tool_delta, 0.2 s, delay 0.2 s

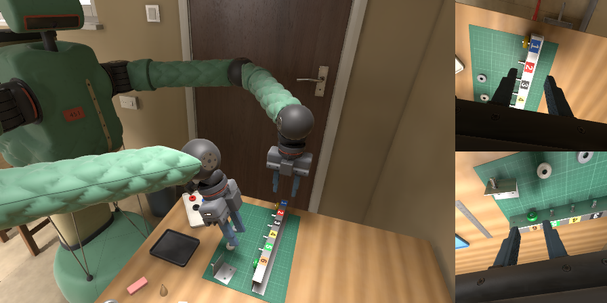R 24 476 433, 39 91 -16, 38 0 92, 35. L 166 459 583, 0 100 0, 93 0 -38, 42. Camera 580, 0 50 87, 100 0 0

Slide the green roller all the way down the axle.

done
